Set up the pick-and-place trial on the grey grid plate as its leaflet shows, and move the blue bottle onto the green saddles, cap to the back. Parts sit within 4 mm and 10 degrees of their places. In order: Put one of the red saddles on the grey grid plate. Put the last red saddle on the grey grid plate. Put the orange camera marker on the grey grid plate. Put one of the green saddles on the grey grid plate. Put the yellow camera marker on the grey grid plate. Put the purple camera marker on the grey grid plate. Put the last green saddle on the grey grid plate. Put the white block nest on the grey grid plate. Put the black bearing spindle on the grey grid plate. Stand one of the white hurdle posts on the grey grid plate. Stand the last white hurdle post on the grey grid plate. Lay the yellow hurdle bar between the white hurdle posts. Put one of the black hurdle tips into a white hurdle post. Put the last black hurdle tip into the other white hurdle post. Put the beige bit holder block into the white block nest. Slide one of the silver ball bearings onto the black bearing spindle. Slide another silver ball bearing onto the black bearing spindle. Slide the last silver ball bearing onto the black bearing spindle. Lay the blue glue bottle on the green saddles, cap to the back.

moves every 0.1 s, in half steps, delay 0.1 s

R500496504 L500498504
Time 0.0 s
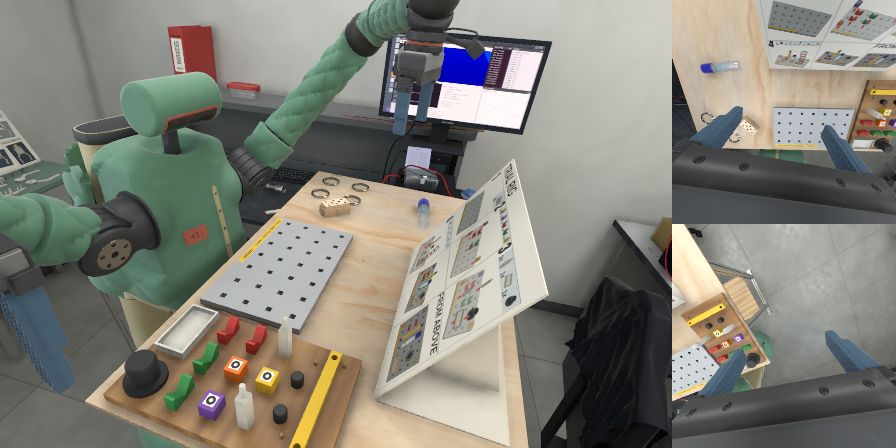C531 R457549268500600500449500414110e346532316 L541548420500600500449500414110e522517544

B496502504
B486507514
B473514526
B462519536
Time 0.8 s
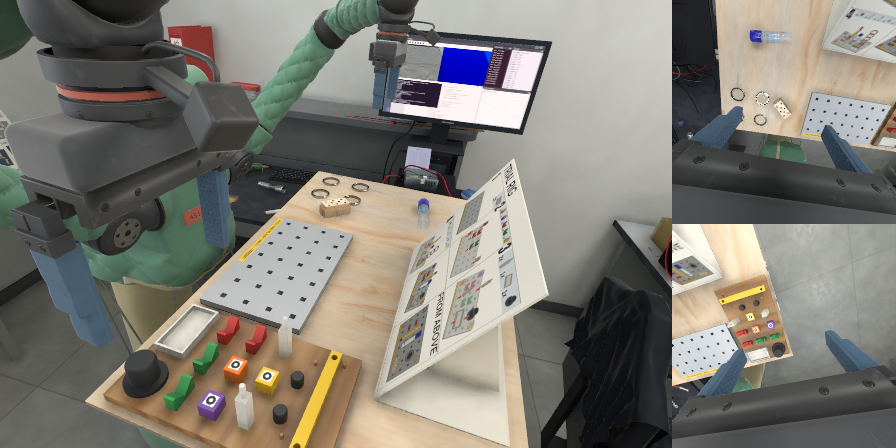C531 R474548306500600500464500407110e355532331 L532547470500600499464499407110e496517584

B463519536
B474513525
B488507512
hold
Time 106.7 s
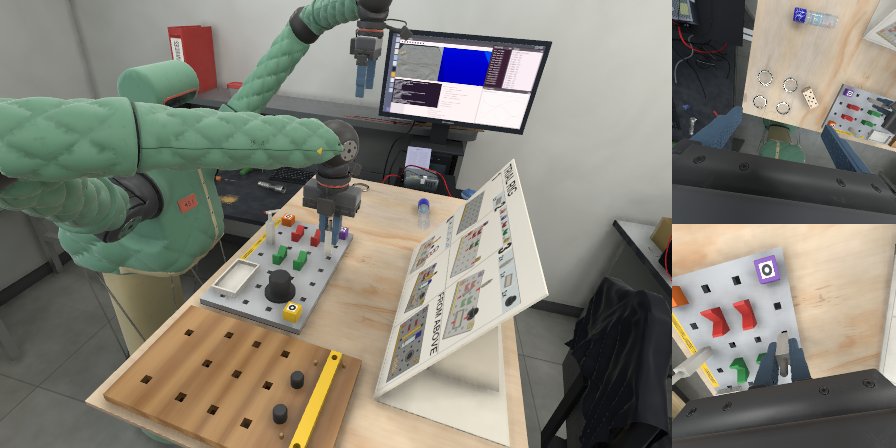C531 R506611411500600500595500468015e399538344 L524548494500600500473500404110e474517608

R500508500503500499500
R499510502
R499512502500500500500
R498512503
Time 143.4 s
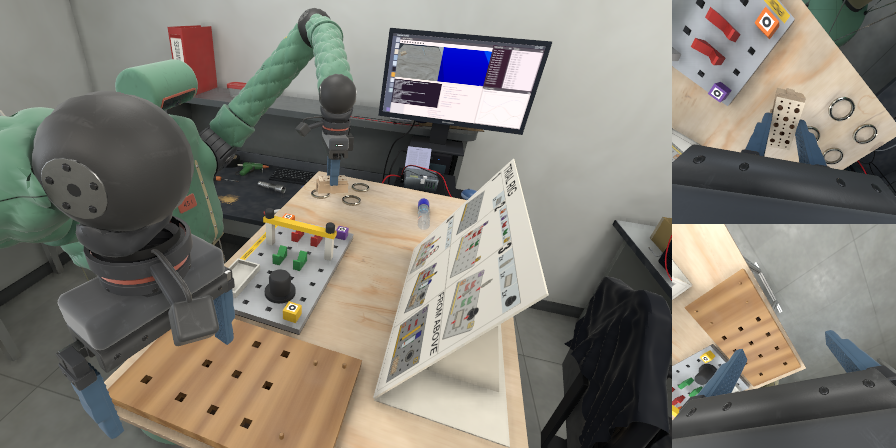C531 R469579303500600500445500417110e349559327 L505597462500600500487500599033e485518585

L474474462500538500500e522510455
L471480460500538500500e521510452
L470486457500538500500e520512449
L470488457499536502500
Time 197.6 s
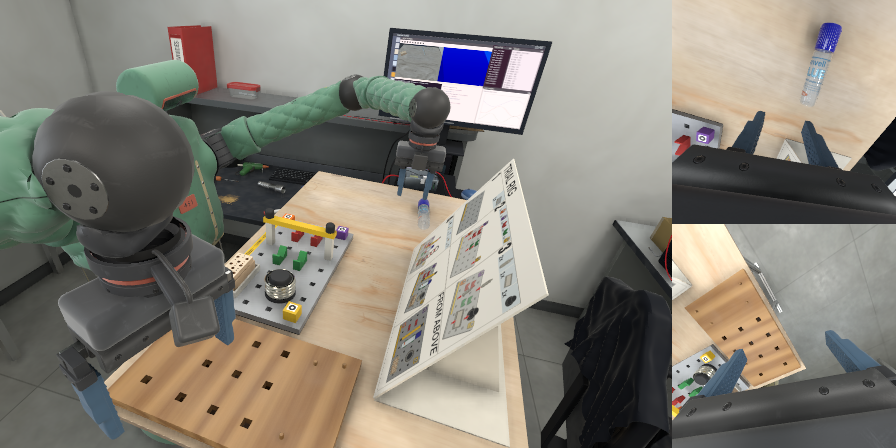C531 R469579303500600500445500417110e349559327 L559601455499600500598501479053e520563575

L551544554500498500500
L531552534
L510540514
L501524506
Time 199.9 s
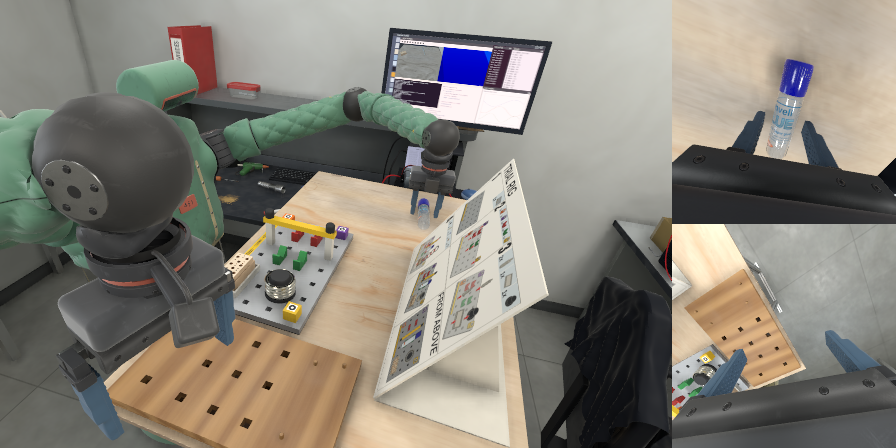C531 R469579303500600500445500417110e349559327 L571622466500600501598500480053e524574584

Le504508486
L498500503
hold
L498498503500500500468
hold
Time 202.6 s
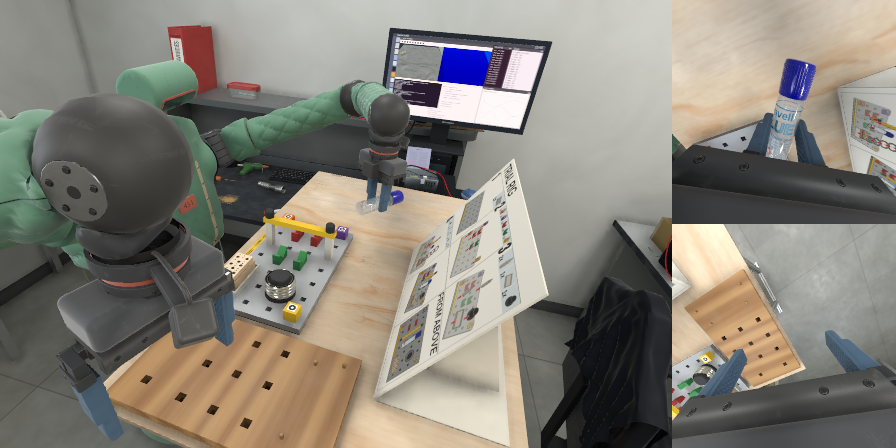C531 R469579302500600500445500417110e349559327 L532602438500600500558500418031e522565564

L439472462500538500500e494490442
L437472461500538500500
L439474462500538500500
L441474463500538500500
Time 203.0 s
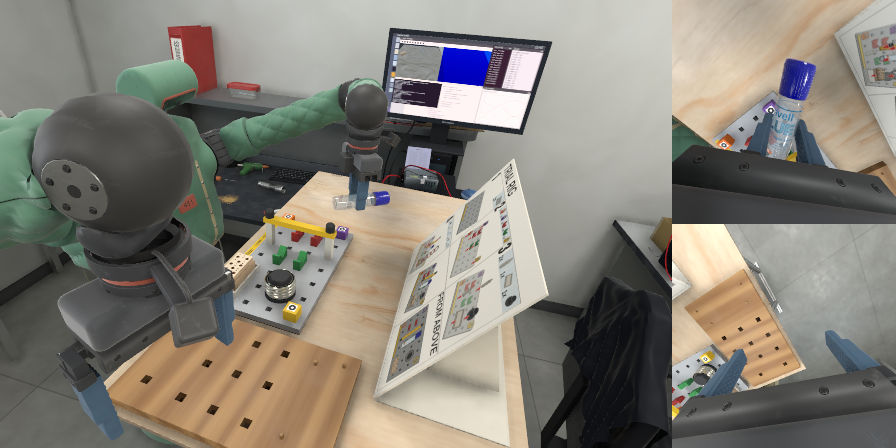C531 R469579303500600500445500417110e349559327 L519596429500600500531500405031e520562554

L441472463500538500500
L441472463500538500500
L436472462499538502500
L435476461500538500500e486498437
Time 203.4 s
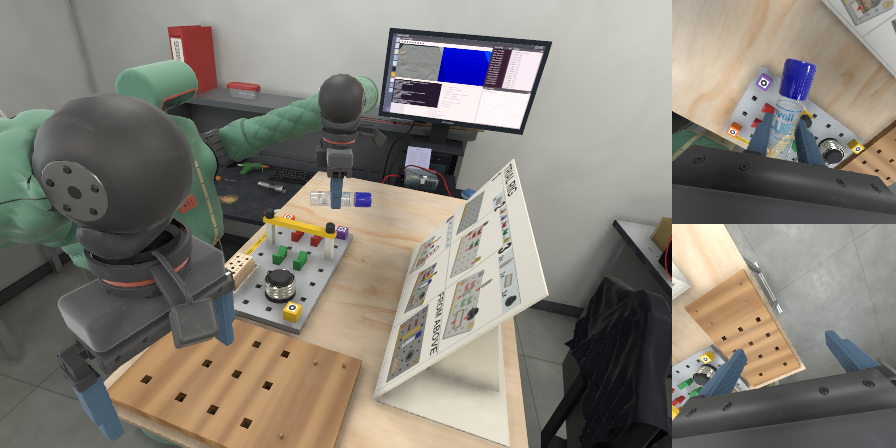C531 R469579303500600500445500417110e349559327 L506591420500600500503500400031e518561544

L434484458500536500500e484498435
L429502455500532500500
L427526454500528500500
L449562468500518500500
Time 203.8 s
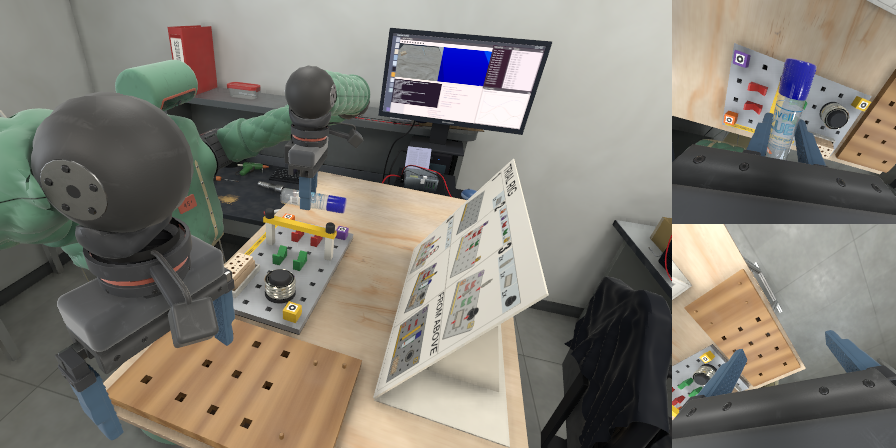C531 R469579303500600500445500417110e349558327 L492589410500600500476501403031e515560532

L475590487499508502500
L494588501
L498574506e514540490
L497542505
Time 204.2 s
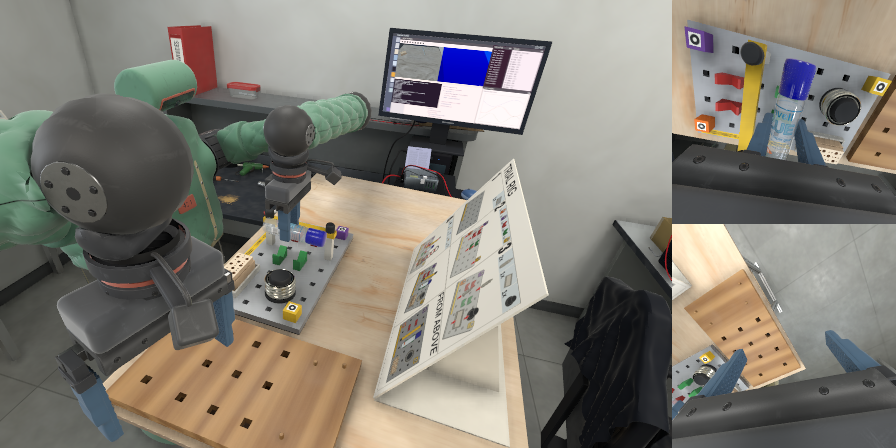C531 R469579303500600500445500417110e349558327 L485606405500600500468500405031e518569527

L494518501
L497504501
hold
hold
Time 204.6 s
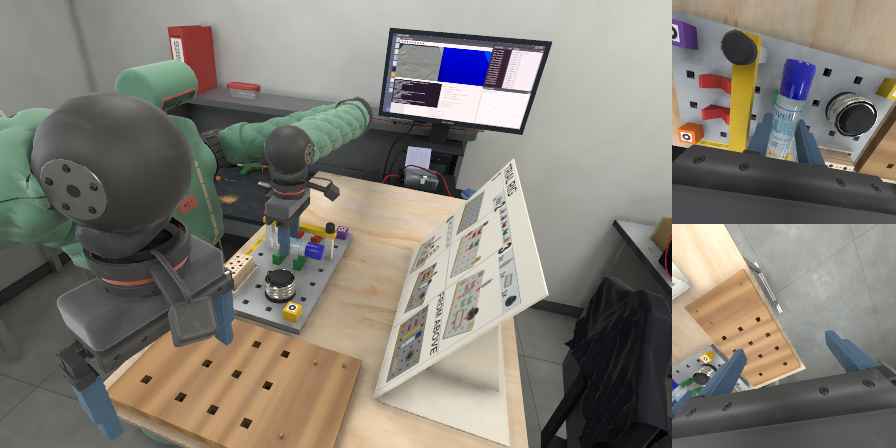C531 R469579302500600500445500417110e349559327 L485612405500600500468500405031e519571527

hold
hold
hold
hold
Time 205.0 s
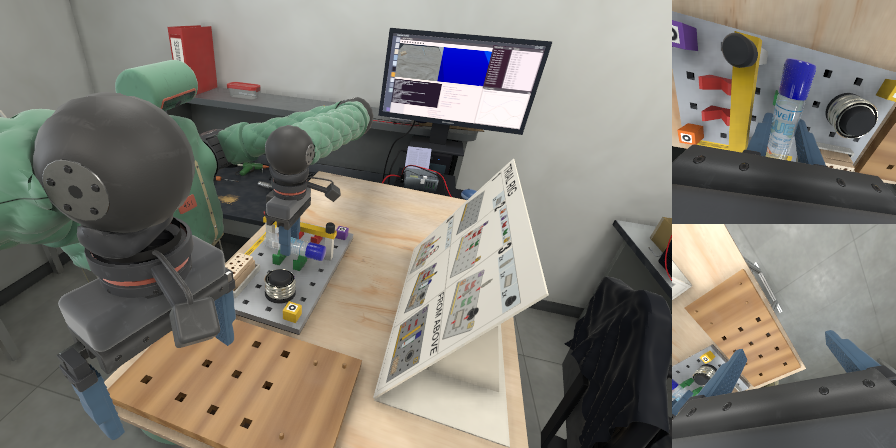C531 R469579303500600500445500417110e349558327 L485613406500600500468500405031e519571527

L497496505
hold
hold
hold
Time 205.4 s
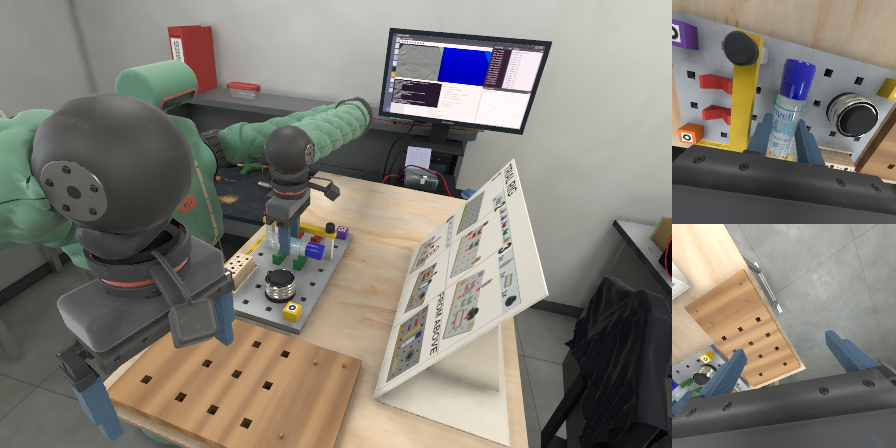C531 R469579303500600500445500417110e349558327 L485612406500600500468500405031e519571527

L499500502498502499500
L499502502
L501506503
L498510503
L498512503
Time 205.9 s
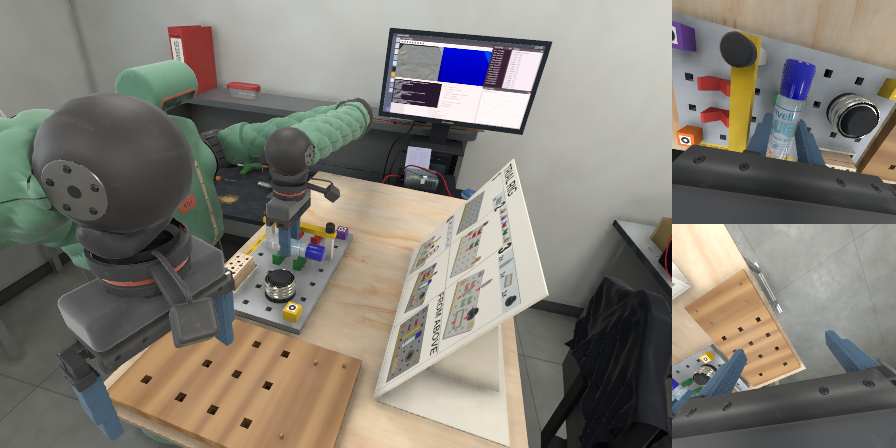C531 R469579303500600500445500417110e349558327 L485614406500600500467500406031e519572527

L498510503
L499504502
hold
L498496503
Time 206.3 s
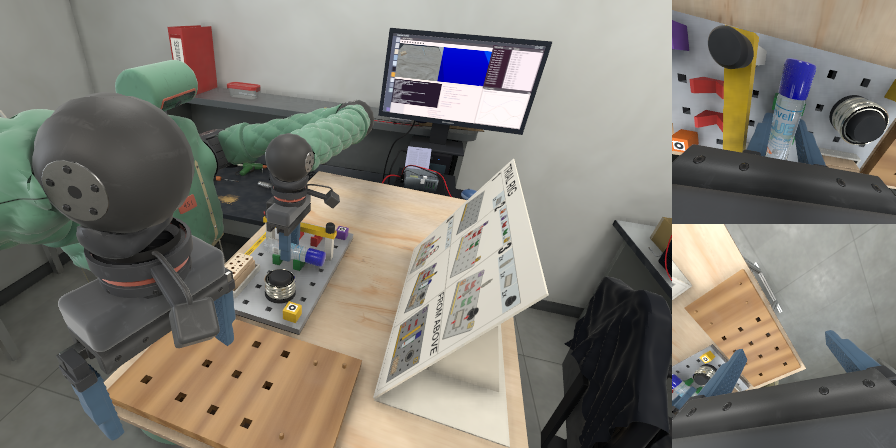C531 R469579303500600500445500417110e349558327 L485616406500600500467500406031e520573527

hold
L498496503500500500510
L499496502500500500509
hold
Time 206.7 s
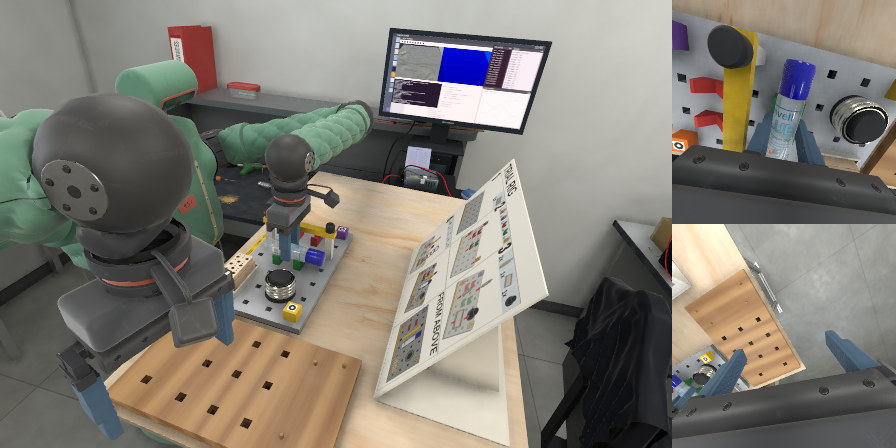C531 R469579303500600500445500417110e349558327 L485616406500600500467500406038e520573527

hold
hold
L498492503
L498484503
L498464503
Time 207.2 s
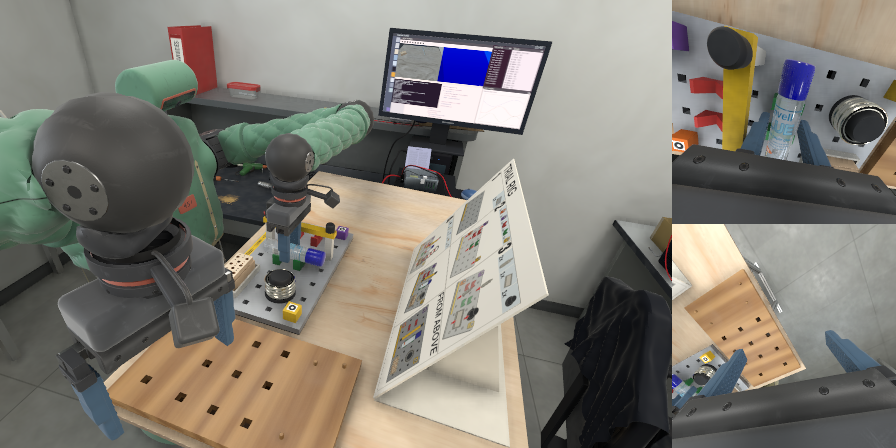C531 R469579303500600500445500417110e349558327 L485616406500600500467500406040e519573527

L497440505
L500416512
L504402519
L509398534e484456514
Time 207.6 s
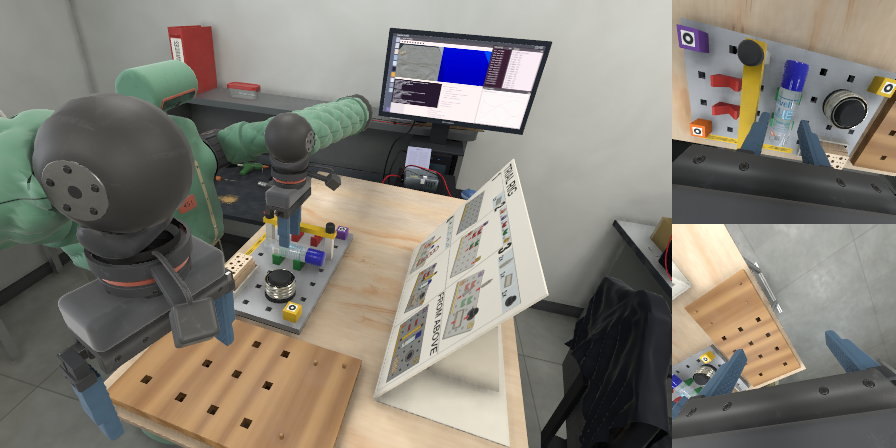C531 R469579303500600500445500417110e349558327 L485604406500600500467500406040e517568528

L516404550e487452532
L522422570e484442559
L527442588500500500540e492454576
L531464597500500500540e506486580
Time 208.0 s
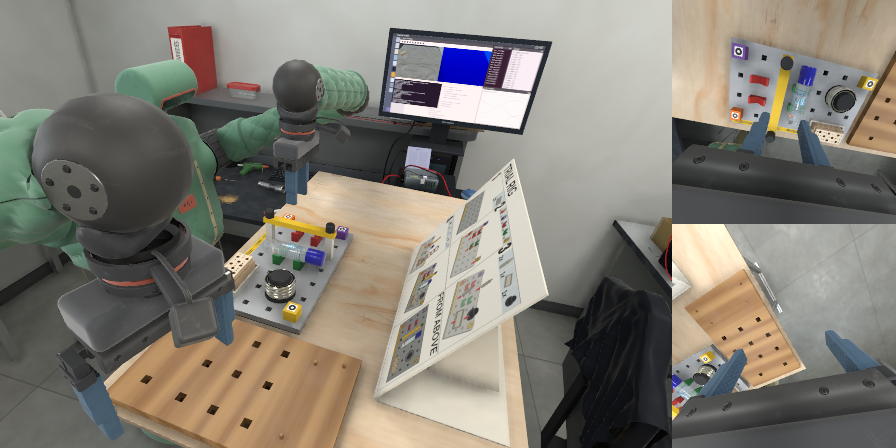C531 R469579303500600500445500417110e349558327 L489585416500600500467500406040e514555539

L533480601500500500540
L535490602500500500540
L532492599500500500533
L525494584e501502569
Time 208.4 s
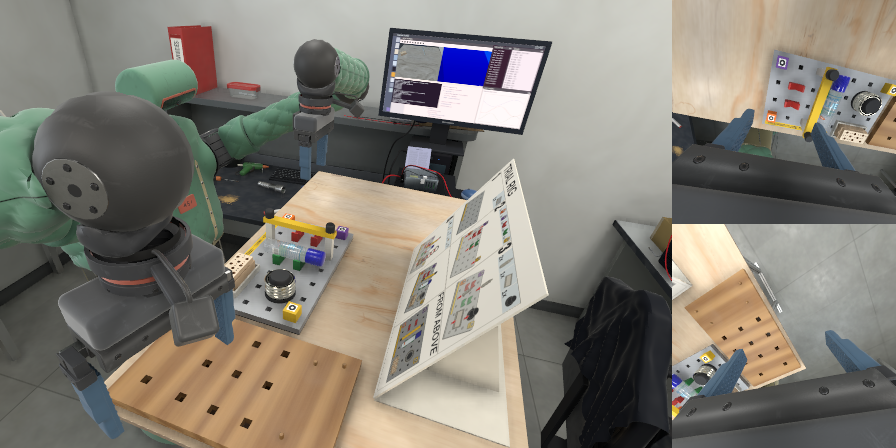C531 R469579303500600500445500417110e349558327 L496580438500600499467499406080e517554560

L520494569503500499500e484476563
L508494543e485476535
L503496521
L502498508
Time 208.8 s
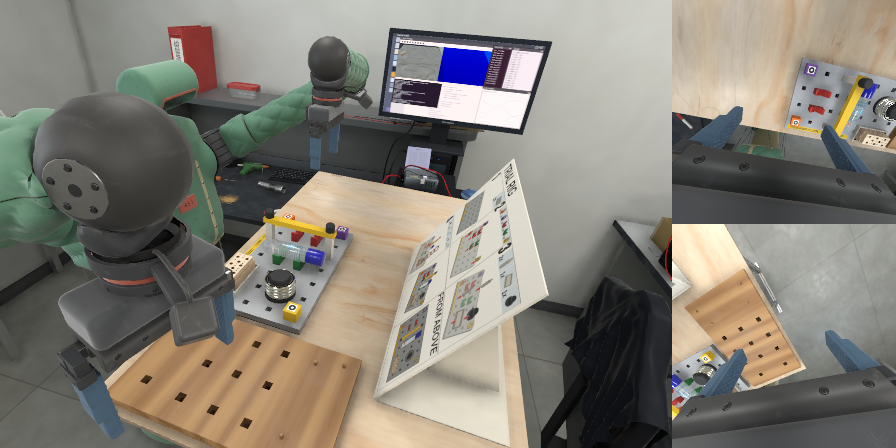C531 R468579303500600500445500417110e349559327 L501579453501600500467500406110e514551575

hold
hold
hold
hold
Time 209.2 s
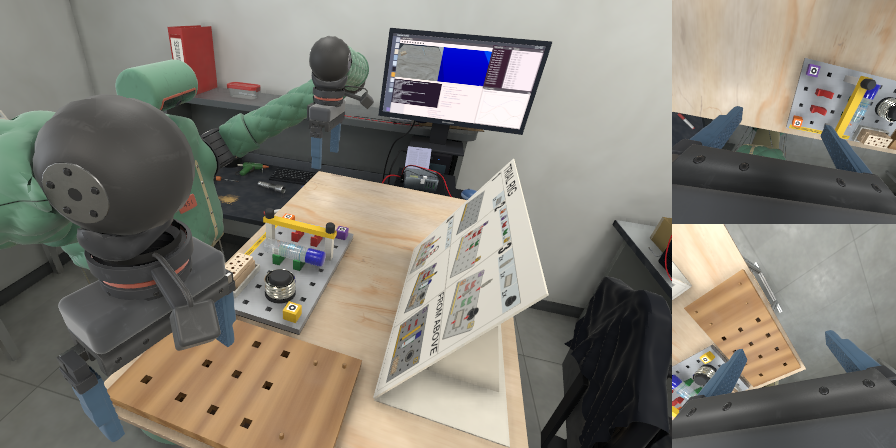C531 R469579302500600500445500417110e349559327 L501579453500600500467500406110e514551576

hold
hold
hold
hold
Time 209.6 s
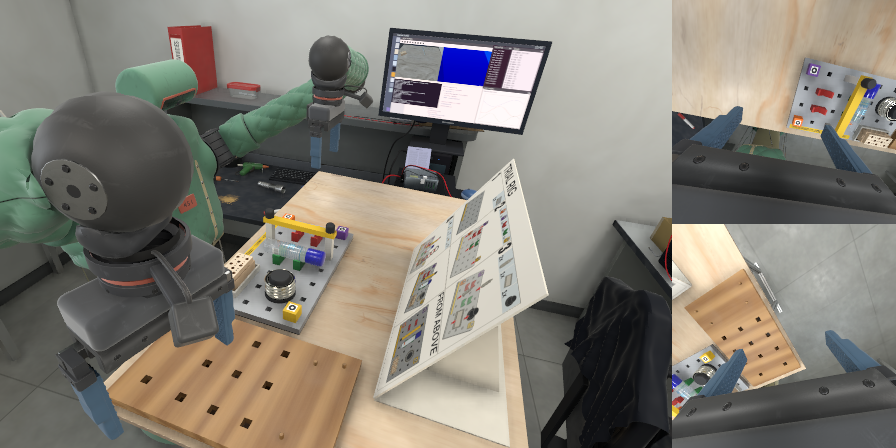C531 R469579303500600500445500417110e349559327 L501579453500600500467500406110e514551576

hold
hold
hold
hold
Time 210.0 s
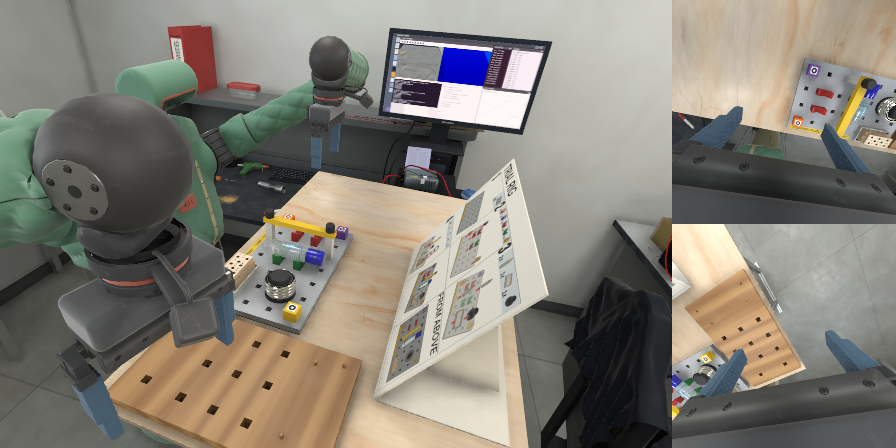C531 R469579303500600500445500417110e349559327 L501579453500600500467500406110e514551576

hold
hold
hold
hold
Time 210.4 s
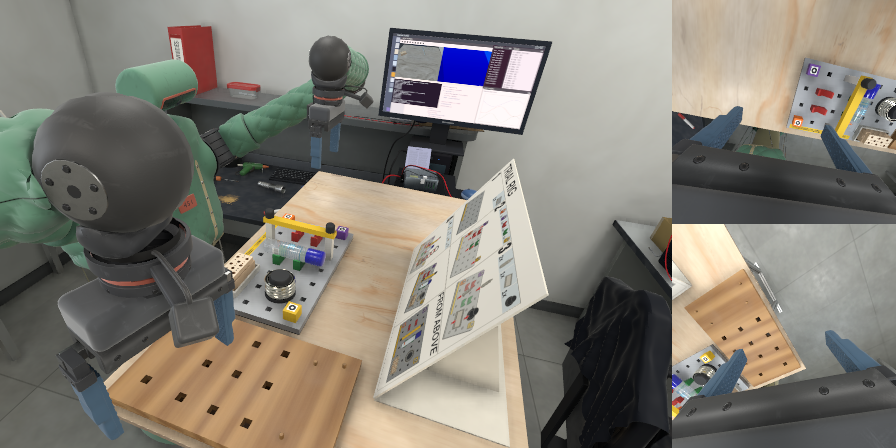C531 R469579303500600500445500417110e349559327 L501579453500600500467500406110e514551576

done
